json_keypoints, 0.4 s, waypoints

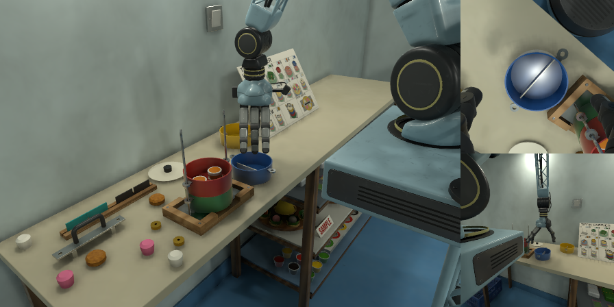R 538 -55 145, -1 0 -100, -58 82 0, 148, tips 0 -87 176, 30 123 159, 0 85 178, -30 123 159. Base. Camera -72 759 592, 59 -67 -45, -76 -64 -4
{"arm": {"points": [538.5, -54.9, 265.0, 586.4, -124.0, 144.9, 489.0, 13.3, 145.0], "thumb": [0.0, -87.0, 176.0], "index": [30.3, 122.7, 158.8], "middle": [0.0, 84.6, 178.2], "ring": [-30.3, 122.7, 158.9]}, "base": [0.0, 0.0, 0.000]}

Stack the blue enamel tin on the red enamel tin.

{"arm": {"points": [551.2, -47.8, 167.3, 597.5, -117.8, 47.0, 503.6, 22.2, 47.5], "thumb": [0.0, -87.7, 176.1], "index": [30.3, 125.8, 155.9], "middle": [0.0, 84.2, 177.8], "ring": [-30.3, 125.8, 155.9]}}
